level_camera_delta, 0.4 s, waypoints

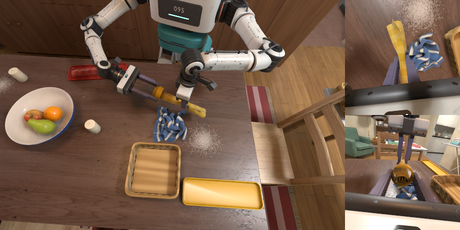R -54 607 396, 92 19 -34, -35 0 -94, 59. L 66 628 353, 0 100 0, -36 0 -93, 18. Base. Camera 754, 2 90 43, 100 -2 0

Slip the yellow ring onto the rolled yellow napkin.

R507501497500500500494 L500500500500500500494
